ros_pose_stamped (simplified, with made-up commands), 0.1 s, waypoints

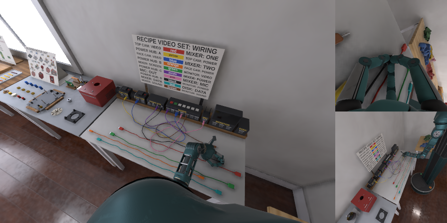R 251 -408 19, -56 -65 -52, -82 37 44, 6, tips 0 -13 152, 5 3 150, -13 7 151. Base. Head -18 50. Camera 102 -22 794, 62 -20 -76, -30 -95 0
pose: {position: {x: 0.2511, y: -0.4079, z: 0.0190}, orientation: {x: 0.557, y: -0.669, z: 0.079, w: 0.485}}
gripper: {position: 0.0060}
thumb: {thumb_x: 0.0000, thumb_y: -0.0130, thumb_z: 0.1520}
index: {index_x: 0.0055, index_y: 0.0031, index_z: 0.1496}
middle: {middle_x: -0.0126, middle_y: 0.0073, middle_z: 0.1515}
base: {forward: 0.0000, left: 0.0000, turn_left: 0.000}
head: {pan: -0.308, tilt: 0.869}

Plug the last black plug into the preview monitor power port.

pose: {position: {x: 0.2516, y: -0.4091, z: 0.0169}, orientation: {x: 0.562, y: -0.667, z: 0.083, w: 0.482}}
gripper: {position: 0.0138}
thumb: {thumb_x: 0.0000, thumb_y: 0.0108, thumb_z: 0.1381}
index: {index_x: -0.0158, index_y: -0.0090, index_z: 0.1319}
middle: {middle_x: 0.0158, middle_y: -0.0084, middle_z: 0.1308}
base: {forward: 0.0002, left: 0.0000, turn_left: -0.001}
head: {pan: -0.305, tilt: 0.870}
